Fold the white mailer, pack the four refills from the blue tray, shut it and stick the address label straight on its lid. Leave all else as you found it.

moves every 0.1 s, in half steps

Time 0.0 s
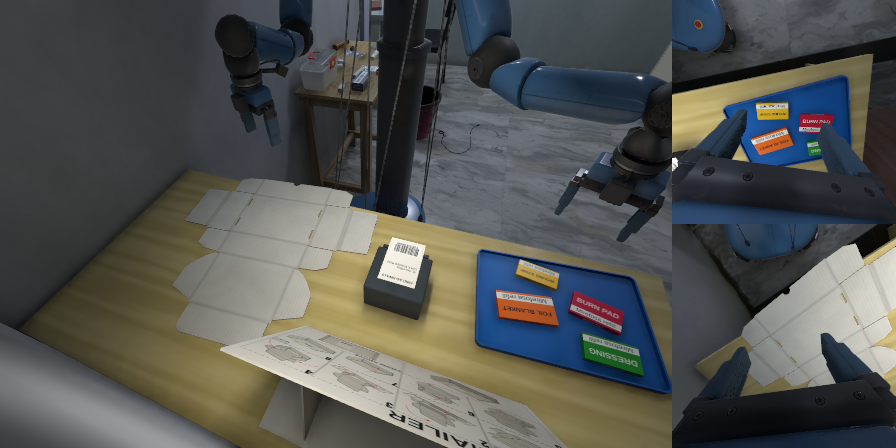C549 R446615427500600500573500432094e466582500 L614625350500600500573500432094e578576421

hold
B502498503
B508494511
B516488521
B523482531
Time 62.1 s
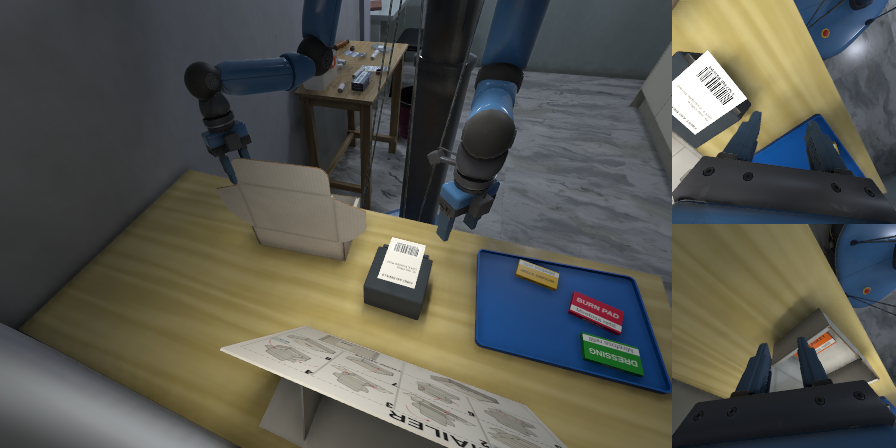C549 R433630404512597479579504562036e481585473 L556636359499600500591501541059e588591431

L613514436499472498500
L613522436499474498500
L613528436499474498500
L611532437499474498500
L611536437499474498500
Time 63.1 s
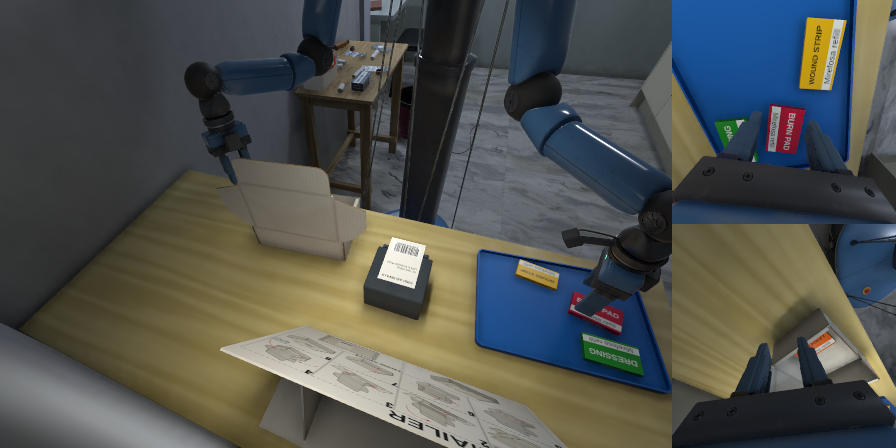C549 R433630404511597479579504562036e481585473 L616653325500600500561500580059e594587403

L548514474499488498500
L522506487
L507502496
hold
hold
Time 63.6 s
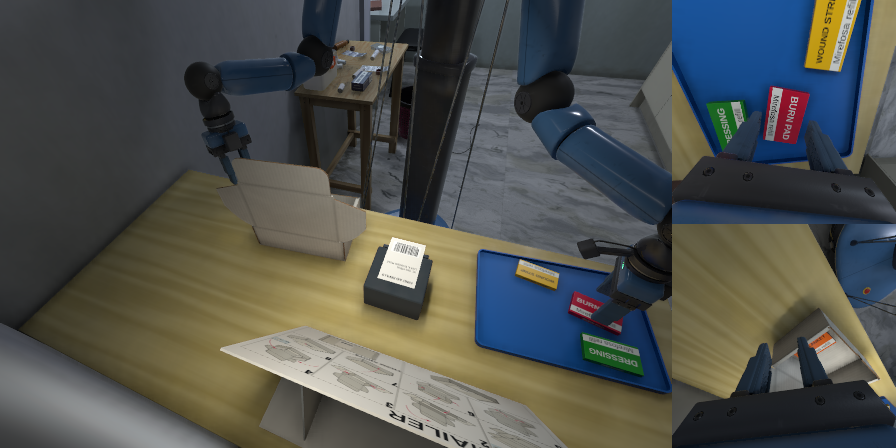C549 R433630404511597479579504562036e481585473 L621654322500600499557500582059e597585398

L502516499
L503532501
L503534501
L502528499
L500514500
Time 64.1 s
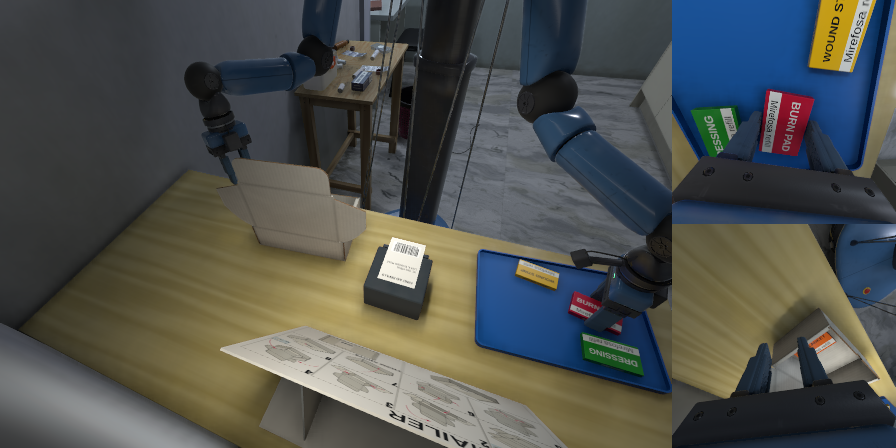C549 R433630404511597479579504562036e481585473 L621662322500600500557500582059e597584397

hold
L500500500
hold
hold
L500498500500500500493
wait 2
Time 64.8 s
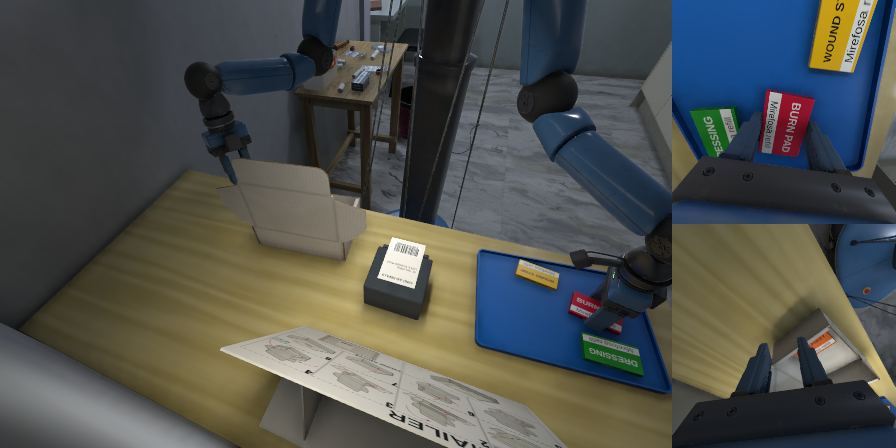C549 R433630404511597479579504562036e481585473 L621662322500600499557500582054e597584397

hold
hold
L500500500
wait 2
L500472500
L497440502
L478420513500504500500
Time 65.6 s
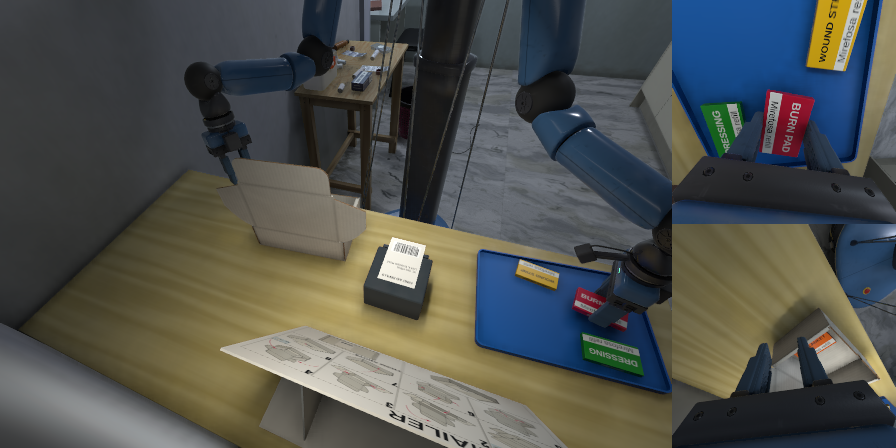C549 R433630404511597479579504562036e481585473 L621655322500600499557501582053e597585398

L452416528501512502500
L419436548501520502500
L393462563502524499500
L381476570502528499500
L379480571501528502500
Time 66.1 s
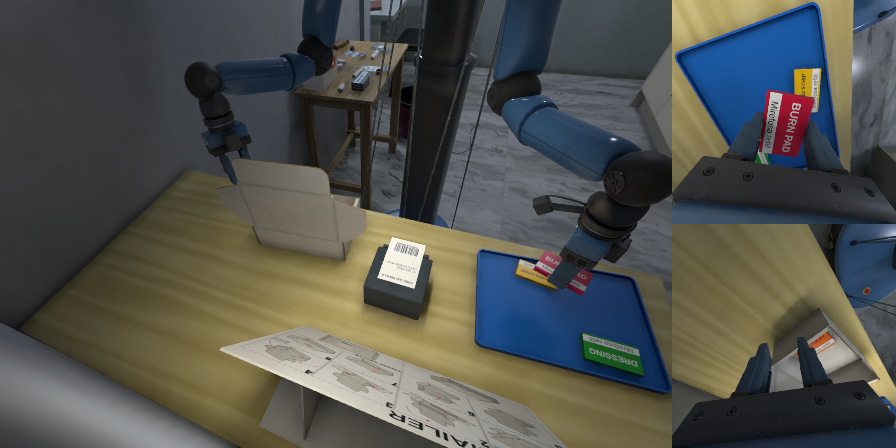C549 R433630404511597479579504562036e481585473 L597640335501600499572500570053e589590415

L381484570501528502500
L381486570501528502500
L380488568501528502500
L378490569501528502500
L379494571501530502500
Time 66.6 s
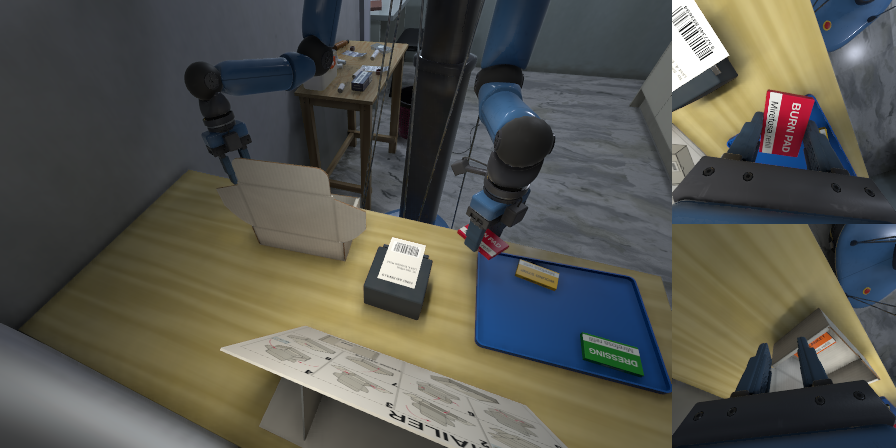C549 R433630404511597479579504562036e481585473 L564636354500600499588500548053e587591429

L379500571501530502500
L378502569501528502500
L377502568501528502500
L375504564501530502500
L375504560503532501500
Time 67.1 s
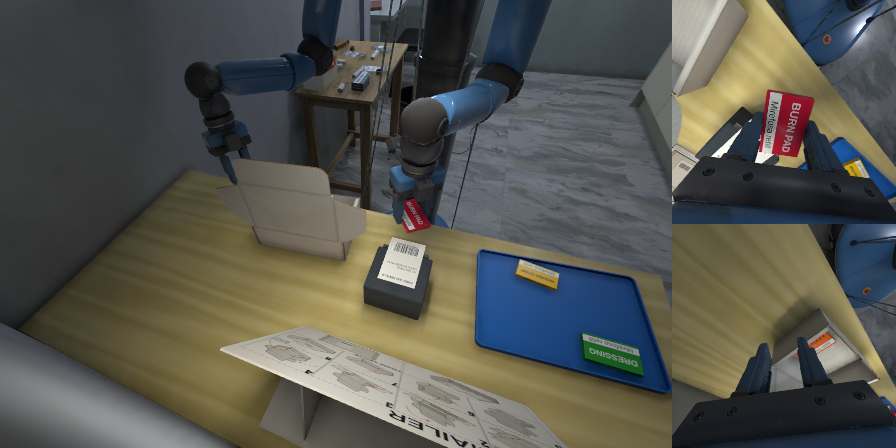C549 R433630404511597479579504562036e481585473 L531636372500600499597500522053e586591428

L370502551503536501500
L364502541501538502500
L362502530501542502500
L367508522501542502500
L388540515501536502500
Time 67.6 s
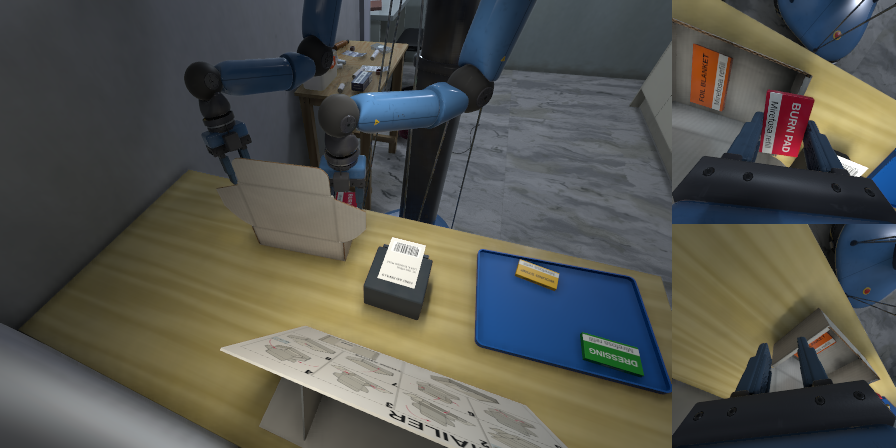C549 R433630404511597479579504562036e481585473 L498637381501600500599499489053e565587418

L416574510500528500500
L453600507501516502500
L485606502
L501576502
L503536501
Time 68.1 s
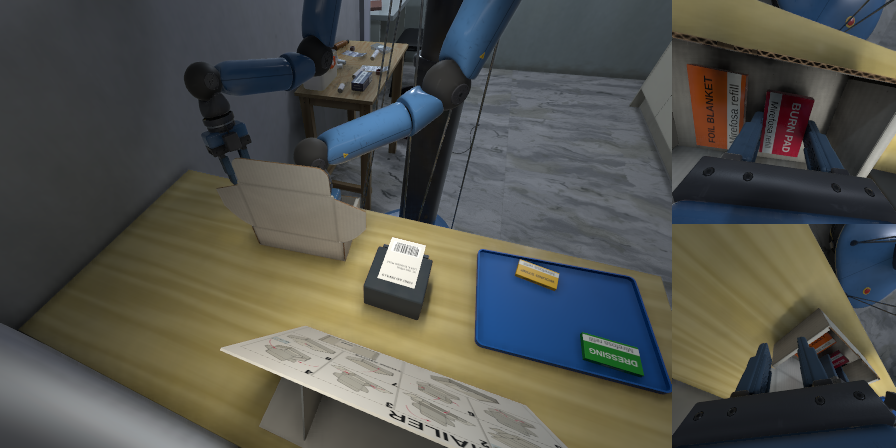C549 R433630404511597479579504562036e481585473 L483661383501600500596500473053e554583414

L500514500498500501500
hold
hold
hold
hold
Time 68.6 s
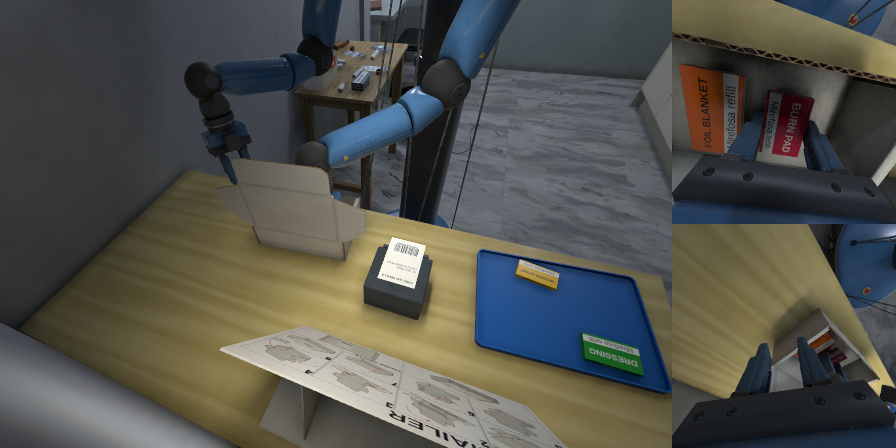C549 R433630404511597479579504562036e481585473 L482662383500600500596500473053e553583414

L503500501500500500508
hold
L500500500
hold
hold
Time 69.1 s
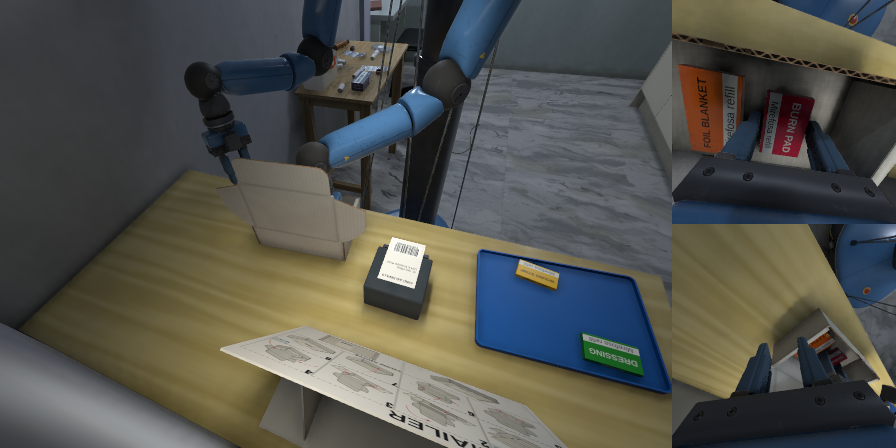C549 R433630404511597479579504562036e481585473 L483662383500600500596500473061e554583414

L500500500
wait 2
L500468500500500500495
L503434501
L509406499500496500500
L524396497500490500500
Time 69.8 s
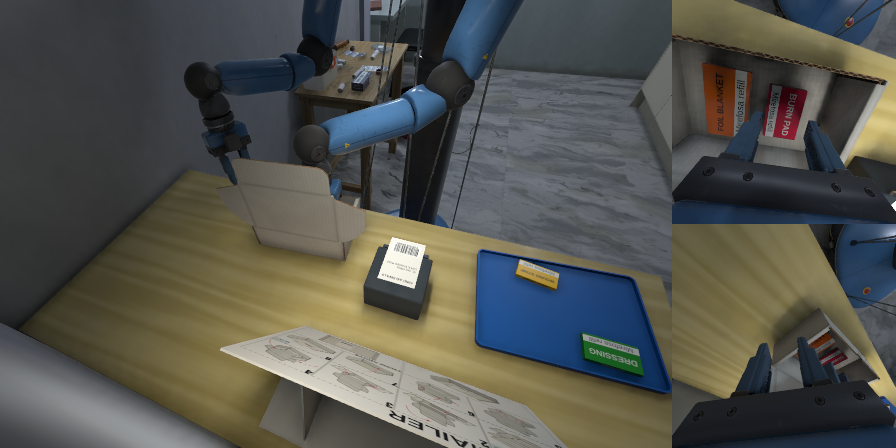C549 R433630404512597479579504562036e481585473 L483650383500600499597500474056e557585415

L563416493500476500500
L601448487502462499500
L622478482502454499500
L629494475499452498500
L627498463499454498500
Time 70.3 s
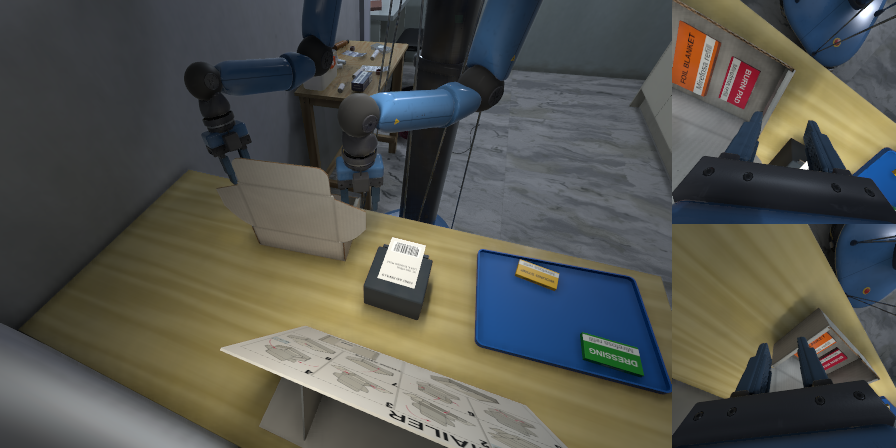C549 R433630404512597479579504562036e481585473 L510637379499600499600501508056e577590422

L621498450500458500500
L614500438502462499500
L609500429501466497500
L607500421499468498500
L605498418499468498500
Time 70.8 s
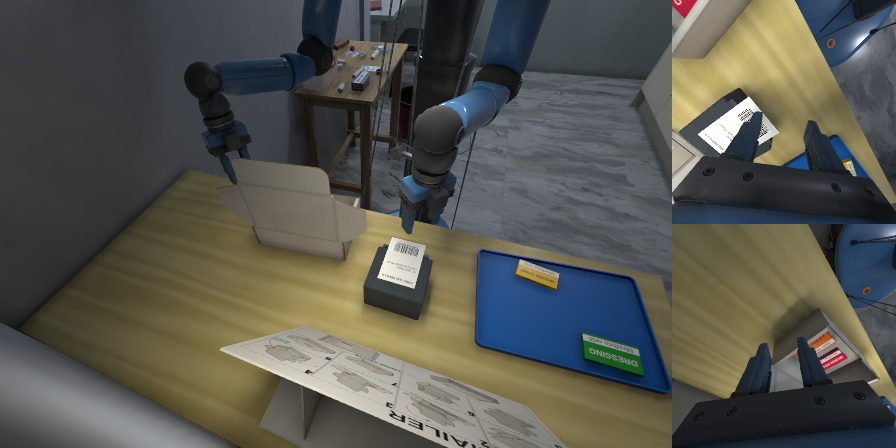C549 R433630404512597479579504562036e481585473 L541636362499600500591501542056e586591427

L605500418499468498500
L605504418499470498500
L602510417499470498500
L602516417499470498500
L602524417499470498500
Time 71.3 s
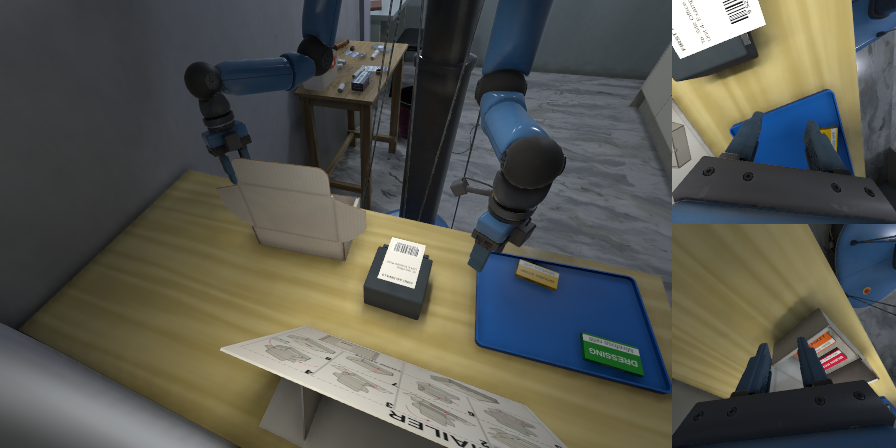C549 R433630404511597479579504562036e481585473 L566638342499600500577500564056e585590417

L600528418499470498500
L601532420499470498500
L601534420499470498500
L599536421497470499500
L598534422497472499500
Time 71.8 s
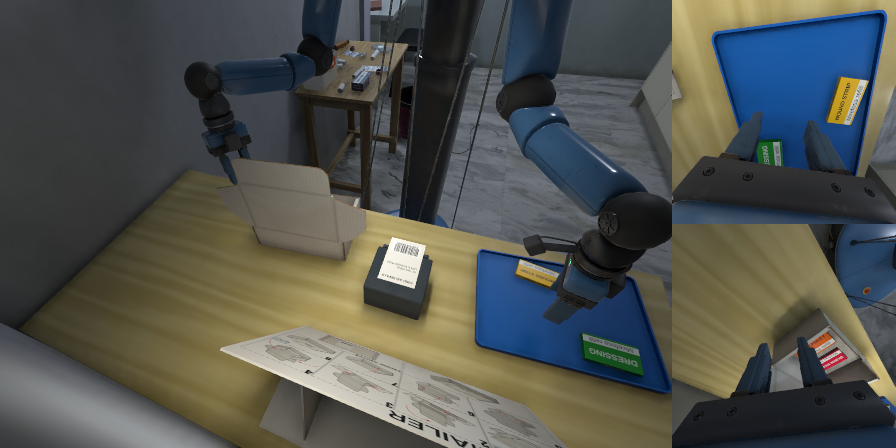C549 R433630404511597479579504562036e481585473 L594646320500600500556500583056e590585397

L592532427499474498500
L583528435499476498500
L562520452499482498500
L542512468497488499500
L523506484
